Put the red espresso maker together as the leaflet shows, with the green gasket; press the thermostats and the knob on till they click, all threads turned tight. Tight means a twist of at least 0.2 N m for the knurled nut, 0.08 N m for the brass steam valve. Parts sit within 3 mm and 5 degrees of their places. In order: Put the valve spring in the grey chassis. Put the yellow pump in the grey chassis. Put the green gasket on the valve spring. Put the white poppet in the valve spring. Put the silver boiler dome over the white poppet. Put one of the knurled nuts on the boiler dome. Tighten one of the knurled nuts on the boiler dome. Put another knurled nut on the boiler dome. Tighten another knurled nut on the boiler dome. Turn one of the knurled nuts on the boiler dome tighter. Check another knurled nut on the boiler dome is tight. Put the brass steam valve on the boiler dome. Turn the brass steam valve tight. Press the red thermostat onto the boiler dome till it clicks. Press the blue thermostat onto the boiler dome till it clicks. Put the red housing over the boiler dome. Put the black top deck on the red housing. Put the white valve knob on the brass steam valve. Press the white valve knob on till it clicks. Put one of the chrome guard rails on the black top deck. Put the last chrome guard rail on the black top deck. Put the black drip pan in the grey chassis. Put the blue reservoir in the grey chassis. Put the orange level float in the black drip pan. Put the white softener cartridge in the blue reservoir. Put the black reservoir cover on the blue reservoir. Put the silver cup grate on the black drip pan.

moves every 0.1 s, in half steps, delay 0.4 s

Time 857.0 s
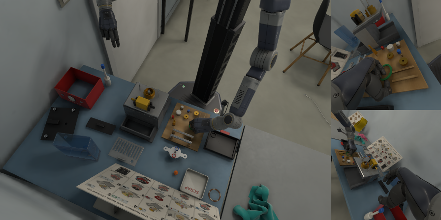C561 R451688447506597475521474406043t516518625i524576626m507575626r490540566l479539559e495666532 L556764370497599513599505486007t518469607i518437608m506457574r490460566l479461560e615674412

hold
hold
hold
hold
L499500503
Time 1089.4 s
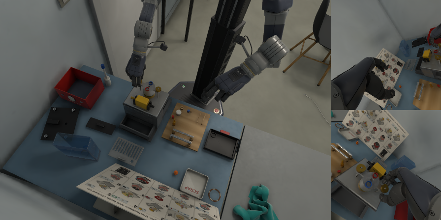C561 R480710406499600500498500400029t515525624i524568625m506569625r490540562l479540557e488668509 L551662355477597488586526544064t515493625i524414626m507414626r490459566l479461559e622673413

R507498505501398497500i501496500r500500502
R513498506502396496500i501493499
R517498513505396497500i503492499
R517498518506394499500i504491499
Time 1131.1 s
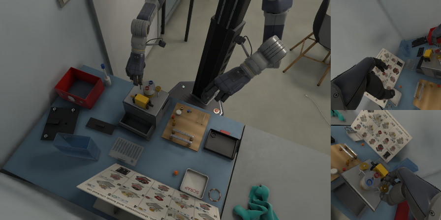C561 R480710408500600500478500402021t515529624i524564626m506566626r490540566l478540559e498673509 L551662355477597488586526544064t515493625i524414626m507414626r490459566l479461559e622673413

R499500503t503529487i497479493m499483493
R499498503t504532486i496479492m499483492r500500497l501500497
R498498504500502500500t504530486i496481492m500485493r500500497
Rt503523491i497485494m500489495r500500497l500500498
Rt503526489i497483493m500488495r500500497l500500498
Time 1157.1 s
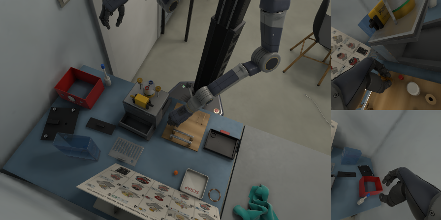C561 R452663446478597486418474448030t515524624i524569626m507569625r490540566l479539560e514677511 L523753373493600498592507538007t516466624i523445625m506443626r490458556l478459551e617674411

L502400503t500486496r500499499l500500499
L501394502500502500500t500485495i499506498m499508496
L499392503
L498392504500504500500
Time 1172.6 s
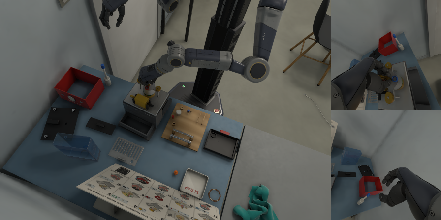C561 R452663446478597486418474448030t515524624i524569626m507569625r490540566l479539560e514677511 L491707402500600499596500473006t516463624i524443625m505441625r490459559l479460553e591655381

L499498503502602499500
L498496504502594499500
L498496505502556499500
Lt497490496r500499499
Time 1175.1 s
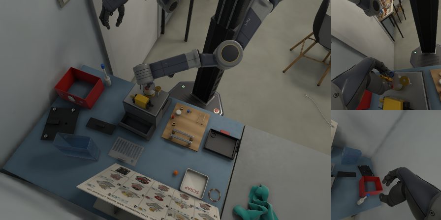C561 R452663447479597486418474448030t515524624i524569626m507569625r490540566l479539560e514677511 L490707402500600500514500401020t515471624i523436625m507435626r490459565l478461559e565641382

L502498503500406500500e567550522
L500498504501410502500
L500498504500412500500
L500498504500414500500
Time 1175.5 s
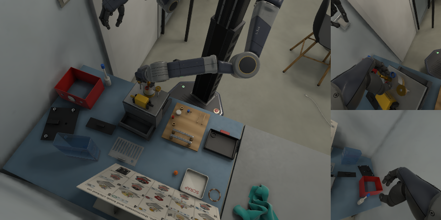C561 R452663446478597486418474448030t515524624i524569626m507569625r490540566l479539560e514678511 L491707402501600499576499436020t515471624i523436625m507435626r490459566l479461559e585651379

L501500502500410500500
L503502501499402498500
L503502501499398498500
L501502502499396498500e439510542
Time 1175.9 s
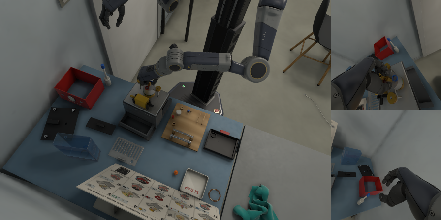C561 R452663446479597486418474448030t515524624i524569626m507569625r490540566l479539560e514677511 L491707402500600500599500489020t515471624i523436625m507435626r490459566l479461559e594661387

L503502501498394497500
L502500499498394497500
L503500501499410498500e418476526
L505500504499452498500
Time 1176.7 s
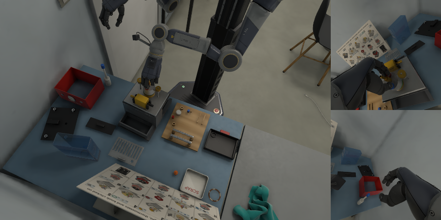C561 R451663447479597486418474448030t515524624i524569626m507569625r490540566l479539560e514677511 L490707402499600501522500598020t515471624i523436625m507435626r490459566l479461559e572664405

hold
hold
hold
L503500498
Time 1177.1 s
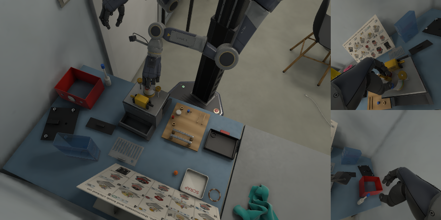C561 R452663446478597486418474448030t515524624i524569626m507569625r490540566l479539560e514677511 L490707402499600500521500598020t515471624i523436625m507435626r490459566l479461559e571664405

hold
hold
hold
hold
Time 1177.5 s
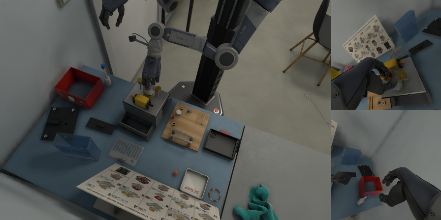C561 R452663447479597486418474448030t515524624i524569626m507569625r490540566l479539560e514677511 L490707402500600500521500598020t515471624i523436625m507435626r490459566l479461559e571664405

Lt500495500i500505500m500506500
L503500501500502500500
Lt500495500i500505500m500506500
Lt500495500i500505500m500502499
L504498502500508500500t500499500i500505500
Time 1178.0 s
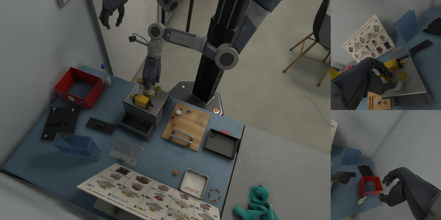C561 R452663447479597486418474448030t515524624i524569626m507569625r490540566l479539560e514677511 L490707402500600500521500598016t515469625i523438626m507438626r490459566l479461559e571664405

L504498502500520500500i500506500
L503500501500554500500t500496499i500502499m499504499
L503500501500588500500t500491497i499503498m499506498r500500499l500500499e574518472
L505498502501602502500t501487496i499503498m499506498r500500497l500500497
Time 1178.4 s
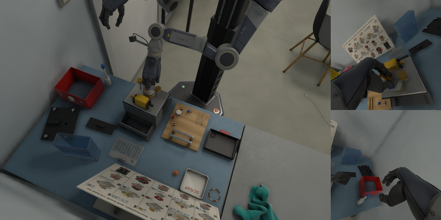C561 R452663446479597486418474448030t515524624i524569626m507569625r490540566l479539560e514677511 L490707402500600500524500597010t515466625i524442626m507440626r490459566l479461559e572664405

L506498499501604502500t501487496i499505498l501500497e573502466
L503498498501604502500t500488496m500506497r500500497
L502498499501604502500r500500497l501499498
L502498499500598500500l500500498e513454433
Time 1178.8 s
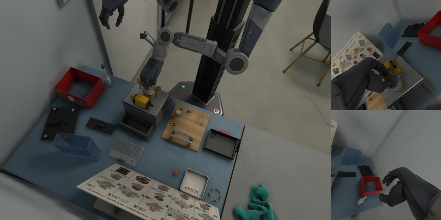C561 R452663447479597486418474448030t515524624i524569626m507569625r490540566l479539560e514677511 L491707402501600500573499568007t516464624i524443625m506441625r490459565l479461558e586668400

L502498499500590500500
L501498497501586502500t499489496m500506498r500500497l500500498
L501498497501586502500
L501498497500590500500
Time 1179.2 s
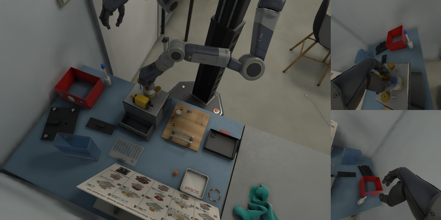C561 R452663446478597486418474448030t515524624i524569626m507569625r490540566l479539560e514677511 L491707402501600500599499489006t516464624i524444625m506441625r490459561l479461555e593662388

L501498497502596499500r500499498l500499498
L499498498502602499500
L499498498501606502500
L498496501501592502500t498489497r499499499l500499499
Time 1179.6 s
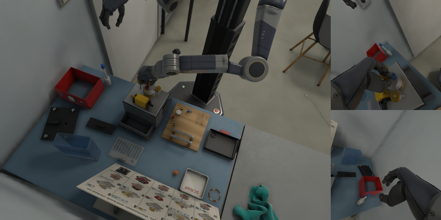C561 R452663446478597486418474448030t515524624i524569626m507569625r490540566l479539560e514677511 L491707402501600499576499435006t516464624i524444625m506441625r490460559l479460553e586652380

L498496501502550499500
L499496503502516499500
hold
hold
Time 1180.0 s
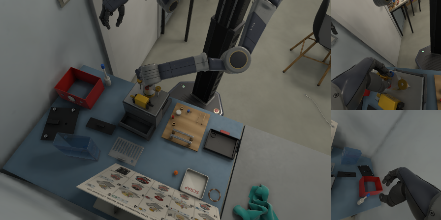C561 R452663446478597486418474448030t515524624i524569626m507569625r490540566l479539560e514677511 L491707402500600500508500400007t516464624i524444625m506441625r490458557l478459551e565642384

L499496503
Lt498489496r500499499
Lt499495498i499502499m500503499
Lt500501500i500499500m500499500r500501500
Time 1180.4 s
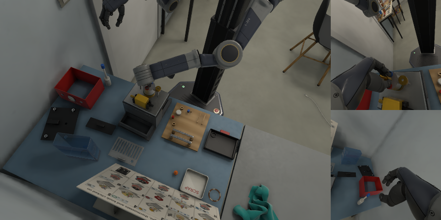C561 R452663446478597486418474448030t515524624i524569626m507569625r490540566l479539560e514677511 L491707401500600500505500400006t516464625i524444625m506441626r490458556l478459551e562641385

Lt500502500i500498500m500498500r500501500
Lt500502500i500497500m500497500
Lt499503500i500496500m500496500
Lt499505500i500494500m500496500r500501502l500501502
Lt498504500r500501506l500501503
Lt499502500r500501505l501502506
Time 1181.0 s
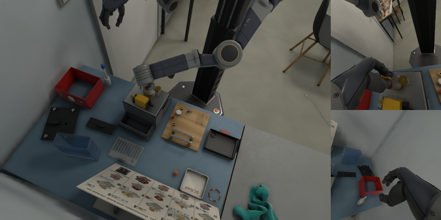C561 R452663446478597486418474448030t515524624i524569626m507569625r490540566l479539560e514677511 L491707402500600500505500400011t517466625i524442625m506440626r490458556l478459551e562641385

Ll501501505
Lr500500502
Lr500500502l500500502
L503500501r500500502l500500502
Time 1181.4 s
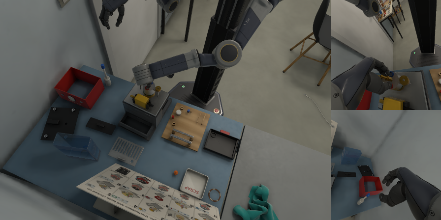C561 R452663447479597486418474448030t515524624i524569626m507569625r490540566l479539560e514677511 L490707402500600500505500400020t515471625i524436625m507436626r490460560l478460553e562641385

L503500501500494500500r500500502e503496494
L503498501500488500500r500500502
L504498500498462501500r500500502l501500501
L504500500498424501500
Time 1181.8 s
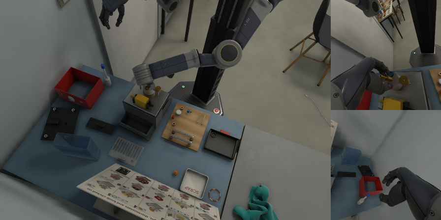C561 R452663446479597486418474448030t515524624i524569626m507569625r490540566l479539560e514677511 L490707402500600500505500400021t515471625i524436625m507435626r490460564l478461558e562641385

L505500502500402500500
L505498502501400502500
L505498504501404502500e579548513
L500498504500408500500
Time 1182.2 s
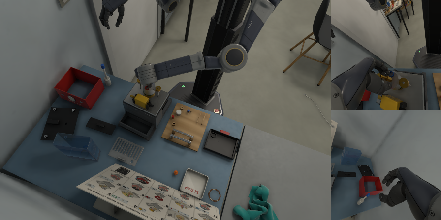C561 R451663446479597486418474448030t515524624i524569626m507569625r490540566l479539560e514678511 L490708401500600499536499407021t515471625i524436625m507435626r490460566l479461559e572645381

L500498504500412500500
L500498504500412500500e527546544
L499498503500408500500
L501500502500404500500
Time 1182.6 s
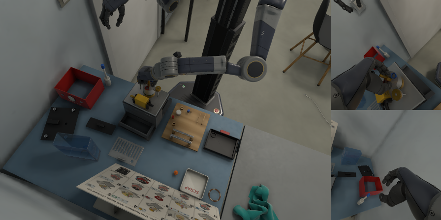C561 R452663446478597486418474448030t515524624i524569626m507569625r490540566l479539560e514677511 L491707402501600500593499463021t515471625i524436625m506435626r490460566l479461560e590656382

L501500502500398500500
L501502502499396498500e450516545
L503502501498394497500
L502502499496394498500
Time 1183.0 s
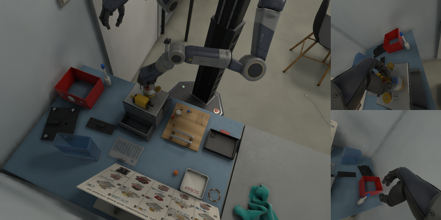C561 R452663446479597486418474448030t515524624i524569626m507569625r490540566l479539560e514677511 L491707402500600501597500524021t515471625i524436625m506435626r490460566l479461560e593666394

L501502502499398498500e409476526
L504500502499430498500
hold
L505498502
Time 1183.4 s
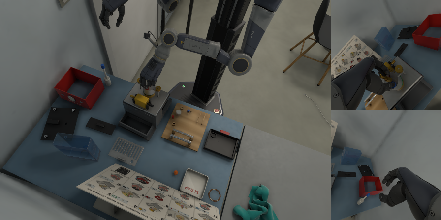C561 R452663446478597486418474448030t515524624i524569626m507569625r490540566l479539560e514677511 L490707402499600501542500591021t515471625i524436625m506435626r490460566l479461560e580668403

hold
hold
hold
Lt500496500i500502500m500503500
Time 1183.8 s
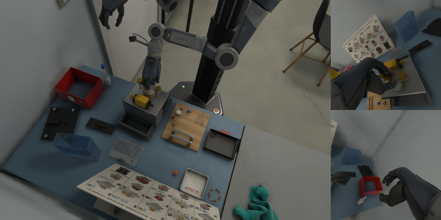C561 R452663447479597486418474448030t515524624i524569626m507569625r490540566l479539560e514677511 L490707402499600500521500598021t515471625i524436625m506435626r490460566l479461560e572665405

Lt500494500i500505500m500506500
L503500501t500494500
L503500501500502500500t500494500i500505500m500506500
L503500501500508500500t500499499i500505500m500501499
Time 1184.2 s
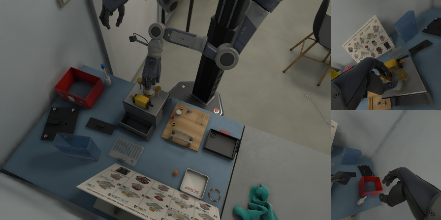C561 R452663446479597486418474448030t515524624i524569626m507569625r490540566l479539560e514677511 L490707402500600500522500598020t515470625i524436625m506436626r490460566l479461560e572665405

L503500501500520500500i500505500
L504500500500554500500t500497499i499501500m500503499
L504500500500588500500t500492498i499501499m500505499l500500499e576518475
L504498500500602500500t500487497i499502498m500507498r500500497l500500497
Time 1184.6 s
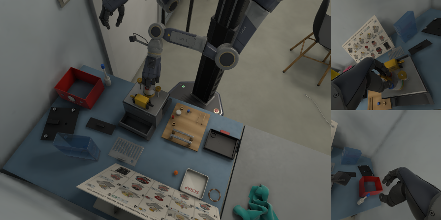C561 R452663447478597486418474448030t515524624i524569626m507569625r490540566l479539560e514677511 L490707402500600500524500597010t515466625i524442626m507441626r490460566l479461560e572665405

L504498500501604502500t500486496i499505498e570504469
L503498501501604502500r500500497
L501498502500602500500m499507497r500500497l501499498e531470441
L501500502500598500500l501499498
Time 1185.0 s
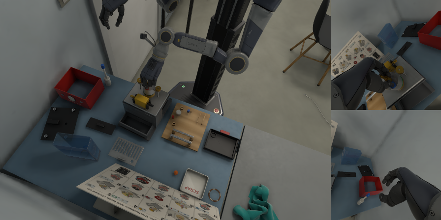C561 R452663446479597486418474448030t515524624i524569626m507569625r490540566l479539560e514677511 L491707402501600500574499568008t516465624i524442625m507442626r490460565l479461559e586668401

L503500501500594500500r500500497l501499498
L502500499500590500500r500500497l500500498
L502500499502590499500
L502498499502594499500t499488496r500499497l500500498
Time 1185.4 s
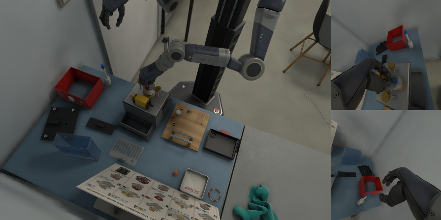C561 R452663446478597486418474448030t515524624i524569626m507569625r490540566l479539560e514677511 L491707402501600500600499497007t516464625i524443625m506442626r490460561l479460555e594663389

L500500500500600500500
L500500500500604500500
L500498500502604499500r500499499l500499499
L499498503502584499500
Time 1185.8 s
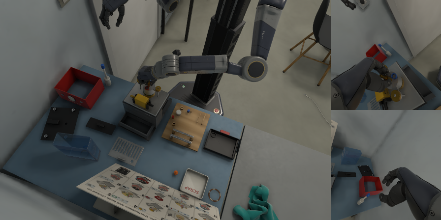C561 R452663446478597486418474448030t515524624i524569626m507569625r490540566l479539560e514677511 L491707402500600499574499433006t516464624i524443625m506442626r490460558l479460553e585652381

L500496504500544500500
Lt497489496r499499499l500499499
hold
hold
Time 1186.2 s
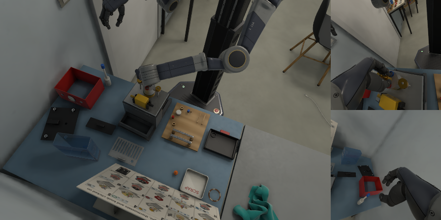C561 R452663446478597486418474448030t515524624i524569626m507569625r490540566l479539560e514677511 L491708401500600500511500401006t517463624i524443625m506442626r490458557l478459552e564642384

hold
Lt498492498i499504499m500504499
Lt499498500i500501500m500501500
Lt500501500i500499500m500499500
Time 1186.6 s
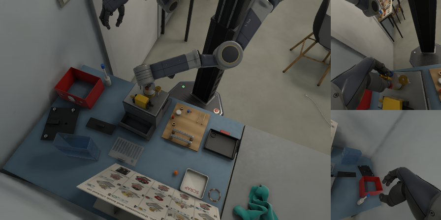C561 R452663446478597486418474448030t515524624i524569626m507569625r490540566l479539560e514677511 L491707401499600500505500400006t516463624i524443625m506442626r490458556l478458551e562642385

L501498502500498500500t500502500i500497500m500497500
L501500502502492499500t500503499i500496499m500496499
L504500502500480500500t500504500i500495500m500495500r500500501l500500501e516506488
L505500502499446498500t499505500i500495500m500496500r500502503l500500503
L504500500499414498500t499503500i500497500r500502506l501502505
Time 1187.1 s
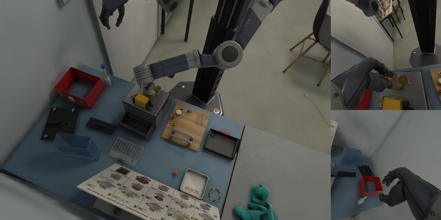C561 R452663446478597486418474448030t515524624i524569626m507569625r490540566l479539560e514677511 L490707401499600500506500400011t516466625i524440626m506440626r490458556l478458551e562642385

L505500502500402500500r500501504l501504504e600548485
L505498502499400503500r500500503l501503504
L504498502501404502500r500500502l501501503
L500498504501410502500
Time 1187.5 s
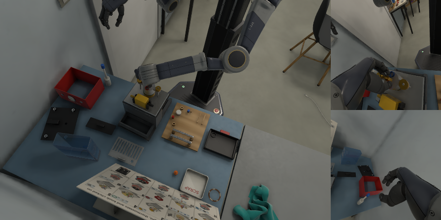C561 R452663446479597486418474448030t515524624i524569626m507569625r490540566l479539560e514677511 L490708401501600499552499415020t516471625i524436625m506436626r490460560l478459555e574647381

L501498506500414500500r500500502
L500498504500414500500r500500502l500500502
L501500502500410500500r500500502
L501500502500404500500r500500502e484538557
